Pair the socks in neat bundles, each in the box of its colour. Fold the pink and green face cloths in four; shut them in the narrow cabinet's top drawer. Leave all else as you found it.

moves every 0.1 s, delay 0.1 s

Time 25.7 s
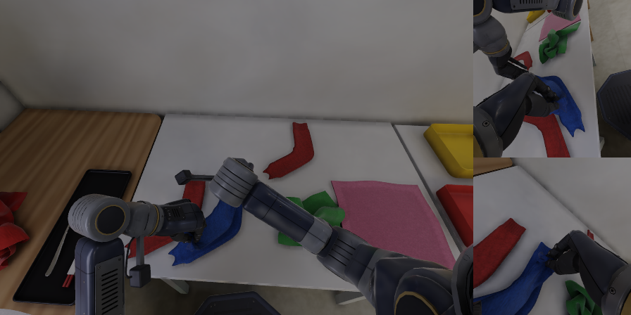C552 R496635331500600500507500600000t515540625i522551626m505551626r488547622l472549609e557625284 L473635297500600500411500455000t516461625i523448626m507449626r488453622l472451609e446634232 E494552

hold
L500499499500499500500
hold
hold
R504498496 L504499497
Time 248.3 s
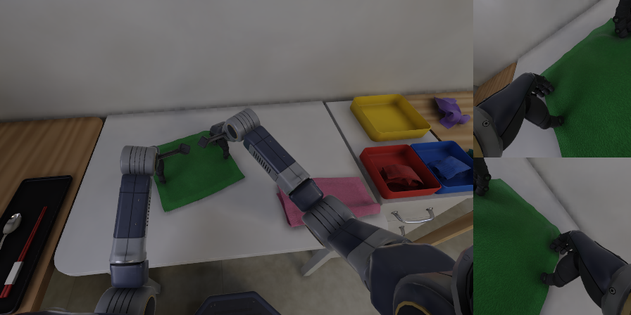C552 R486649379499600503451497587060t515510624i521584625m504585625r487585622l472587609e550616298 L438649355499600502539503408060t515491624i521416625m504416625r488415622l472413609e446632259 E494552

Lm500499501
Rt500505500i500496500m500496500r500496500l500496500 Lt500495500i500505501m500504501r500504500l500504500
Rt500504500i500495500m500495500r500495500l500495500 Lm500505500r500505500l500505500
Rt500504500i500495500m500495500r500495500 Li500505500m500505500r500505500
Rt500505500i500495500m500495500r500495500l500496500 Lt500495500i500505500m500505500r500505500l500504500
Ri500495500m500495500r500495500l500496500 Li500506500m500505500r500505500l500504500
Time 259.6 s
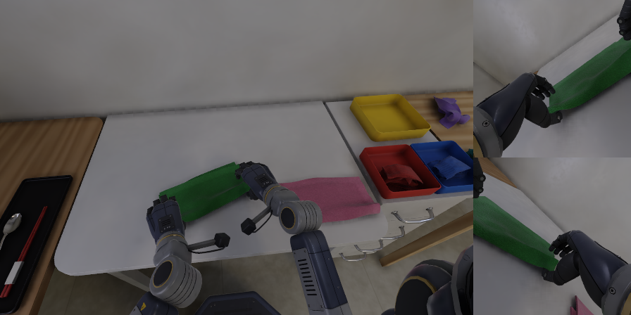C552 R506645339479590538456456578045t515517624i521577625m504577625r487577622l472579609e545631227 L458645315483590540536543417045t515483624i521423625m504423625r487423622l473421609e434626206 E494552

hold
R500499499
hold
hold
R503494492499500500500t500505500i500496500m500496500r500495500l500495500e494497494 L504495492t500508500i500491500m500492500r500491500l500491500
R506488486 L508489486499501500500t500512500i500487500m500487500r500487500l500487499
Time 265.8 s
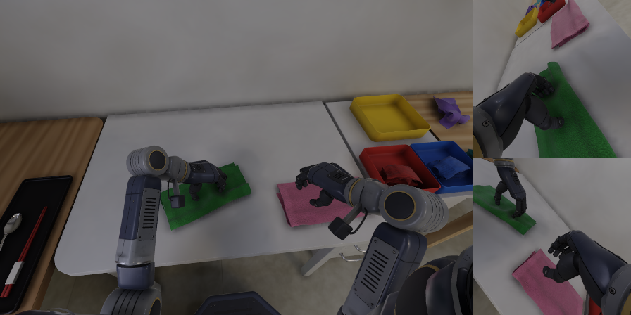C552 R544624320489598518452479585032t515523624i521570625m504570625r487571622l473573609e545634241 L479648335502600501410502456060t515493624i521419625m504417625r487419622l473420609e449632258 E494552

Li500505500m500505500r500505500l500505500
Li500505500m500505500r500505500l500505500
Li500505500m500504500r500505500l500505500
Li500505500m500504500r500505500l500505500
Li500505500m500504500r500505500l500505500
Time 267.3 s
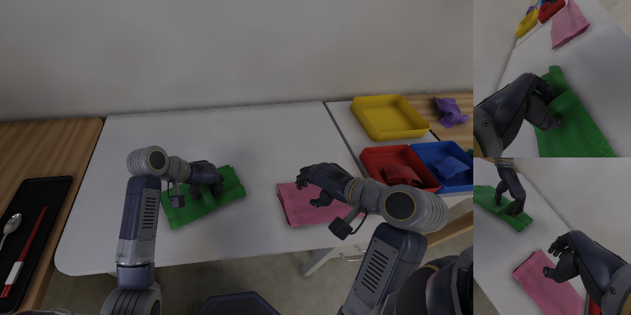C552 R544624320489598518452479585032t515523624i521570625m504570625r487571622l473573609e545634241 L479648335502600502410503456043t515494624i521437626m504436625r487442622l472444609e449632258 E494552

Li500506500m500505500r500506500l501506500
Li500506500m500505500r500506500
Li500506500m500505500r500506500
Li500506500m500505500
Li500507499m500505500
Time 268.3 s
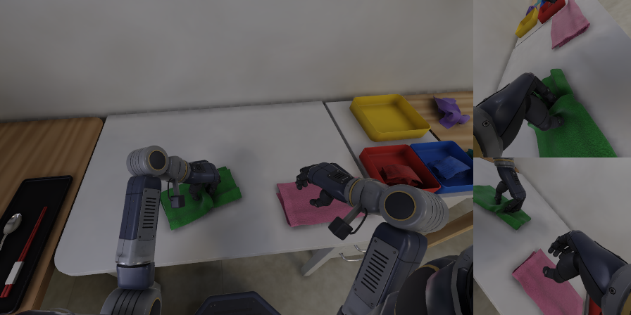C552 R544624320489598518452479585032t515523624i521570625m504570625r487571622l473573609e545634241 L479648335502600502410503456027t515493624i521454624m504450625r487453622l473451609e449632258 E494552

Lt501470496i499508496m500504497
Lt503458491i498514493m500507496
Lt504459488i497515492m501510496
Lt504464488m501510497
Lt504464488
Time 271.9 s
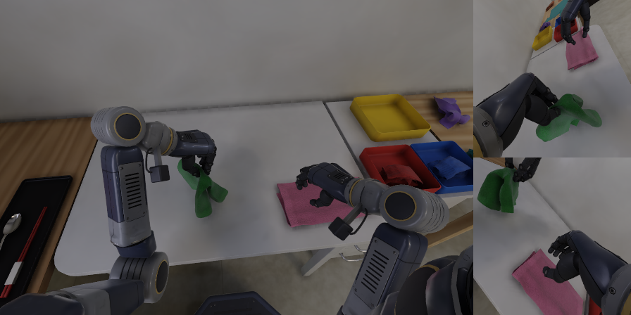C552 R544624320489598518452479585032t515523624i521570625m504570625r487571622l473573609e545634240 L480615332508600504412509453005t514474624i521455624m503455625r487453622l473451609e451626274 E494552

hold
hold
hold
hold
L497503498500503499500
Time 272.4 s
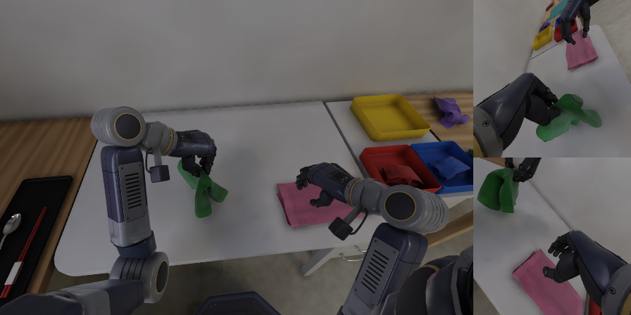C552 R544624320489598518452479585032t515523624i521570625m504570625r487571622l473573609e545634240 L480615332508600504412509453005t514474624i521455624m503455625r487453622l473451609e451626274 E494552

L494507496501507499500
L490512494501511499500
L486516492501514498500
L482518490501514497500
L480518489501512496500
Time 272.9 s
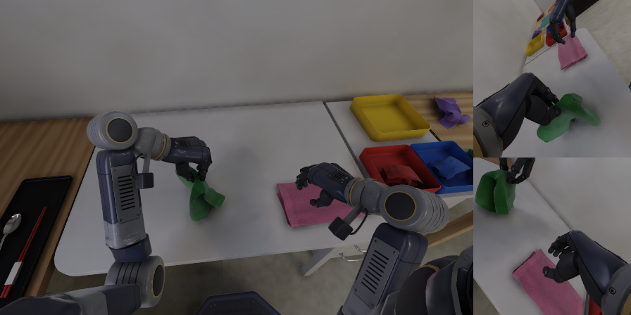C552 R544624320489598518452479585032t515523624i521570625m504570625r487571622l473573609e545634240 L476620330510599504406511467005t515474624i521455624m503455625r487453622l473451609e449627271 E494552

L480518489501509495500
L480518489501506495500
L482516490501503495500t503465486
L486513492501501495500
L489510494500501497500
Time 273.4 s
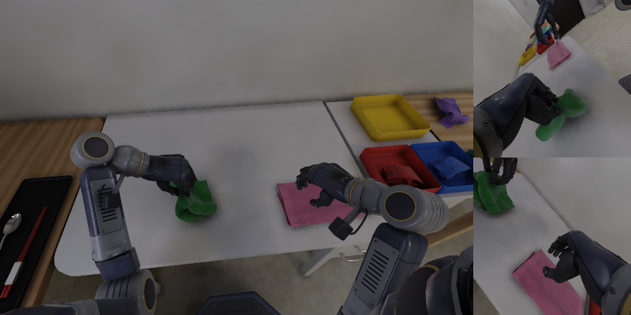C552 R544624320489598518452479585032t515523624i521570625m504570625r487571622l473573609e545634240 L466630325520598504404520482004t516474624i521454624m503454625r487453622l473451609e445630263 E494552

L492507495500501498500
hold
hold
hold
hold
L496503497500500499500
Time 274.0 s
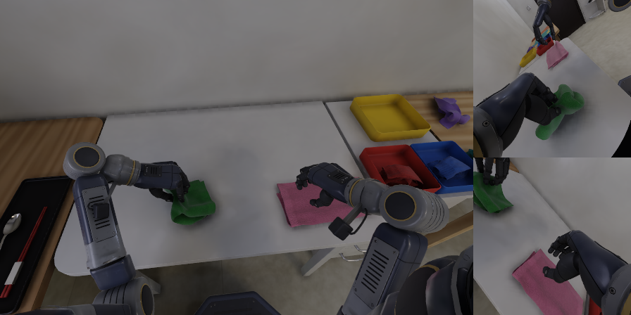C552 R544624320489598518452479585032t515523624i521570625m504570625r487571622l473573609e545634240 L462634323524597504405524483004t516473624i522454624m503454625r487453622l473451609e445631261 E494552

L492507495501500497500
L488511493501500495500
L485513491501500494500e494503488
L483513490501500494500e492503486
L482513490502500493500e491503487
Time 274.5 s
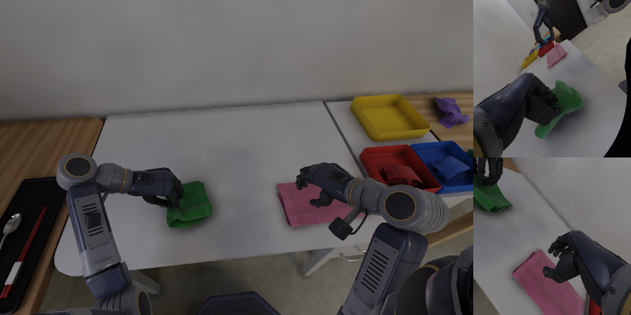C552 R544624320489598518452479585032t515523624i521570625m504570625r487571622l473573609e545634240 L458638320530595505406531483004t516473624i522453624m503454625r487453622l473451609e443632256 E494552

L481512490502500492500e490502488
L481511490501500492500e488501489
L483508491501500493500e487500490
L486505492501500495500e487500491
L489503493e489500493
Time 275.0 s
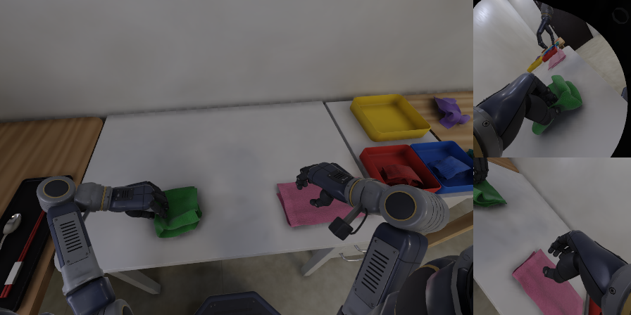C552 R544624320489598518452479585032t515523624i521570625m504570625r487571622l473573609e545634240 L448644316544590508412544484004t516472624i522453625m502454625r487453622l473451609e438633250 E494552

L491502495500500499500e492499496
L495501498500500499500e496499498
L499500499
hold
hold
L500499499500499500500t503467488
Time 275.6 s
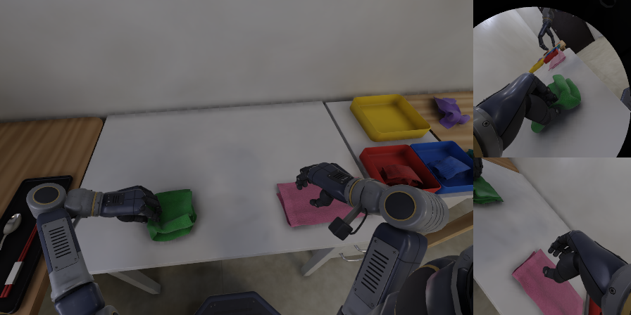C552 R544624320490598518452479585032t515523624i521570625m504570625r487571622l473573609e545634240 L444645314546588508413547484004t516472624i522453625m502453625r487453622l473451609e434633247 E494552

Lt501476492i498507496m502501497r499492501l498493501
L499498498500498500500t500496499i500487502m501484501r499482501l497481502
Lt499511501i500473501m500473501r499476500l499475500
L499498499500498501500t499515501i500474499m501478500r500478499
L499498499500498501500t499515501i499481498m501486499r501487499
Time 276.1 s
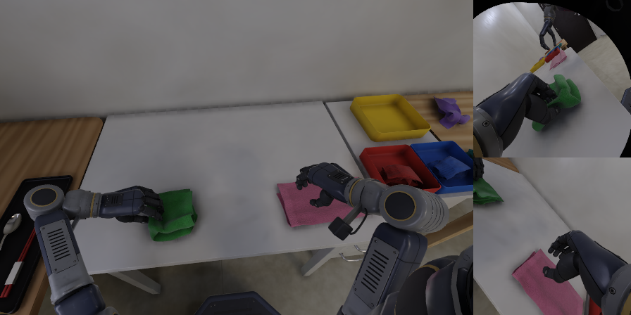C552 R544624320490598518452479585032t515523624i521570625m504570625r487571622l473573609e545634240 L444645314546588509413547482018t516471623i521439627m503438626r486437623l470433611e435633247 E494552

L499498498500498500500t500506500i500493499m501493499r501493499l502493499
L499497498500498500500t500501500i500499500
L500497499500498500500m500498500
L500498499500498501500i500501500l500499500
L499498498500498501500
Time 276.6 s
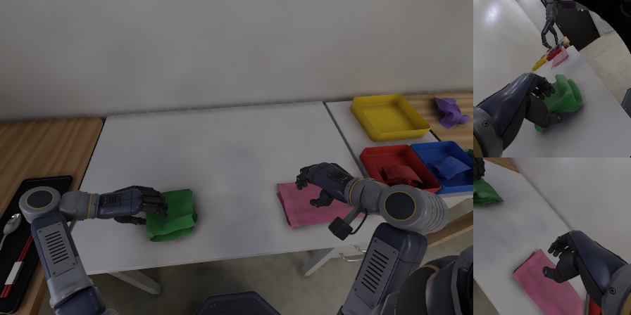C552 R544624320490598518452479585032t515523624i521570625m504570625r487571622l473573609e545634240 L444643313545589511414546478047t515484624i521422625m504422625r487422621l473420609e436633246 E494552

hold
L500499499500499500500
hold
hold
L498493498500500501500t500508500i500492500m500491500r500491500l500491500
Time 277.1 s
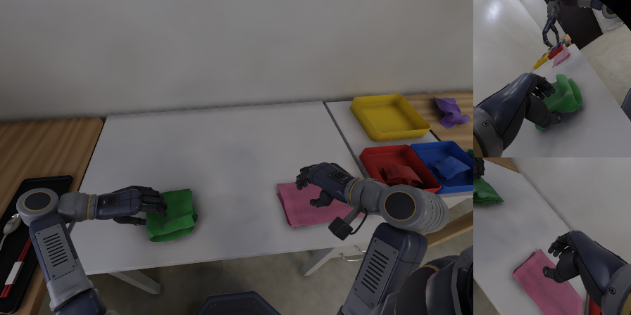C552 R544624320490598518452479585032t515523624i521570625m504570625r487571622l473573609e545634240 L443643313544589512414545476047t515484624i521422625m504422625r487422621l472420609e436634245 E494552

L497486498499499503500t500509500l500492500
L499481500499499506500t500507500i500493500
L502478501498500509500l500499500e485498506
L507479504497501511500
L511484507497501512500
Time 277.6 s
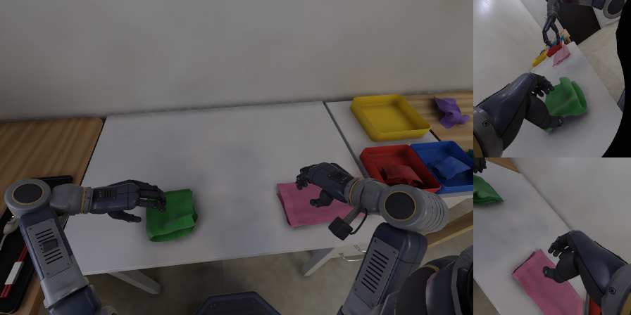C552 R544624320490598518452479585032t515523624i521570625m504570625r487571622l473573609e545634240 L442635313535593510411537475063t515492624i521414625m504414625r487414621l472412609e433633247 E494552

L514491508497501512500
L515497507497502511500
L514500507497502510500l500499500
L513502506498502509500
L510503505499501507500
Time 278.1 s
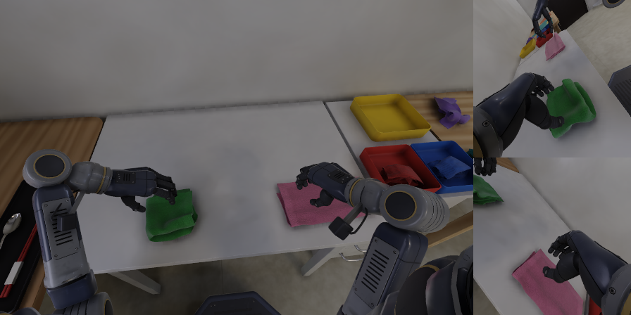C552 R544624320490598518452479585032t515523624i521570625m504570625r487571622l473573609e545634241 L448631317514599503404515476064t515493624i521414625m504414625r487414621l472411609e427630254 E494552

L507503503499501504500
L504502501
L502501500500500501500
hold
hold
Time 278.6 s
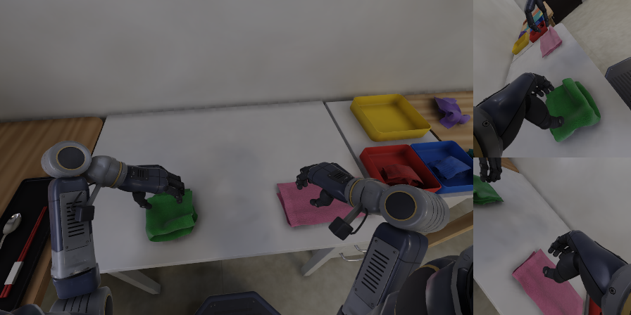C552 R544624320490598518452479585032t515523624i521570625m504570625r487571622l473573609e545634240 L452633319507600501403507477064t515493624i521414625m504414625r487414621l472411609e427630257 E494552

L500503498500501500500
L500509498500501501500
L501514498500502502500
L501518498499502503500
L501520499
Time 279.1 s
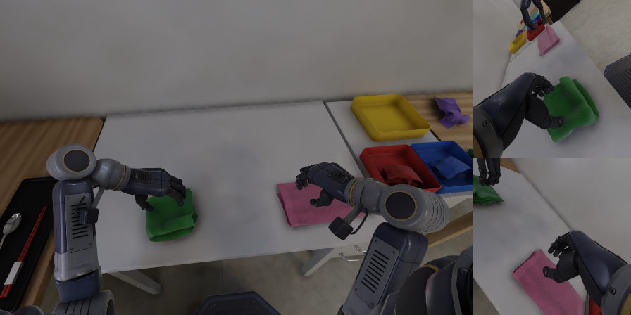C552 R544624320489598518452479585032t515523624i521570625m504570625r487571622l473573609e545634240 L452637319505600501402505479064t515493624i521414625m504414625r487414621l472411609e428631255 E494552

L501519499500501501500
L500516499
L500514499
L500511499
L500509499
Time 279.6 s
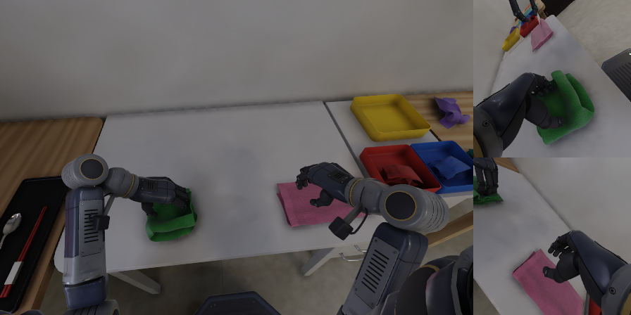C552 R544624320489598518452479585032t515523624i521570625m504570625r487571622l473573609e545634241 L452646319503600500402503480065t514493624i521414625m504413625r487413621l472411609e431632251 E494552

hold
hold
Lt501495500i500505500m500504500r500504500l500502500
Lt501494500i500506500m500505500r500505500l500503500
Lr500505500l500502499
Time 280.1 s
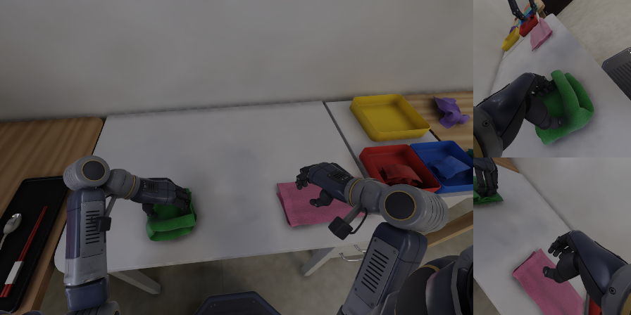C552 R544624320489598518452479585032t515523624i521570625m504570625r487571622l473573609e545634241 L452647319503600501402503480064t514493624i521415625m504414625r487415621l473414610e431632251 E494552

Li500505500m500505500r500505500
Lt501498501i500505501m500505501r500505500
Li500505501r500505500l500503499
Lt501498500i500505500m500504501r500505500l500506500
L499508499t501499500m500505500r500505500l500506500
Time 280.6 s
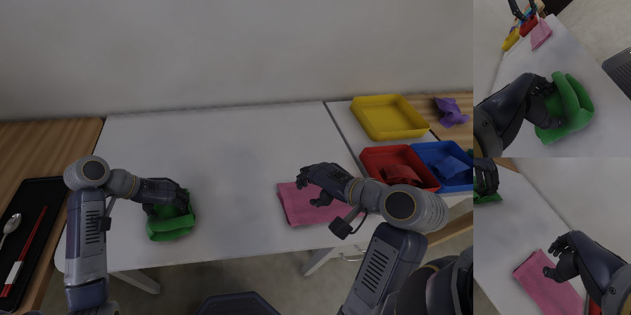C552 R544624320489598518452479585032t515523624i521570625m504570625r487571622l473573609e545634241 L452647319503600501402503480060t514494624i521419626m504419625r487422621l473417609e431632251 E494552

Lt501499500i500505499m500505500r500505500l500506500
Li500505500m500505500r500505500l500506500
Li500505500r500505500l500506500
Lm500504500r500505500l500506500
Li500505500m500504500r500505500l500506500
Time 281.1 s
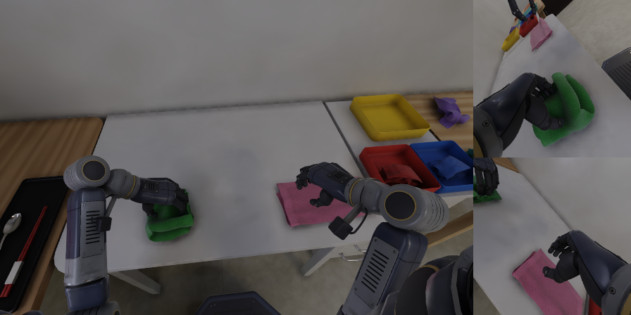C552 R544624320489598519452479585032t515523624i521570625m504570625r487571622l473573609e545634241 L452647319503600501402503480056t514495624i521423625m504423625r487429622l472427609e431632251 E494552

Li500505500m500504500r500505500l500505500
Li500505500m500504501r500505500l500505500
Li500505500m500504501r500505500l500505500
Li500505500m500504501r500506500l500505500
Li500505500m500504500r500506500l500505500
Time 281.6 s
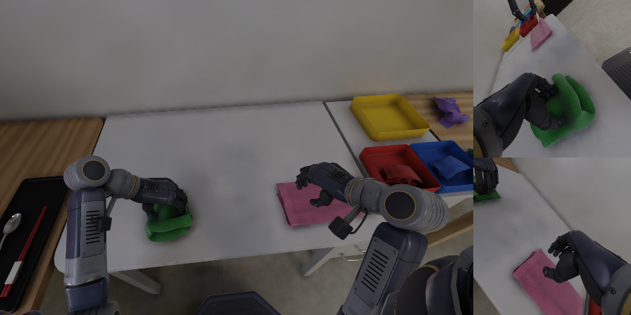C552 R544624320489598518452479585032t515523624i521570625m504570625r487571622l473573609e545634241 L452647319503600501402503481051t514495624i521428626m504429625r487435622l472436609e431632251 E494552

Li500506500m500504500r500506500l500505500
Li500506500m500504501r500507499l500505500
Li500506500m500504501r500507499l500505500
Li500507500m500504501r501507499l500505500
Li500507499m500504500r501506500l501505500
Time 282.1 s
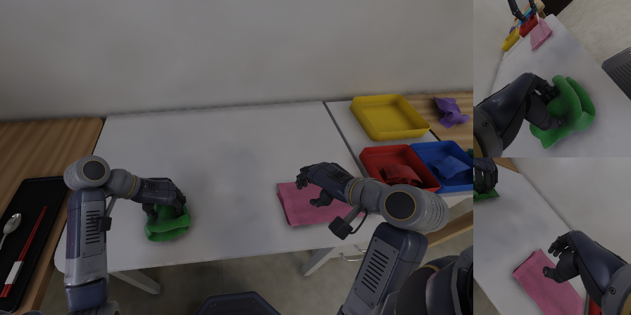C552 R544624320489598518452479585032t515523624i521570625m504570625r487571622l473573609e545634241 L452647319503600501402503481045t514495624i521434626m504436625r487444622l472444609e431632251 E494552

Li500507499m500504500r500506500l501505500
Li500507499m500504500r500506499l500505500
Lm500503501r500506499
Li500505500m500503501l500502500
Li500505500m500503501
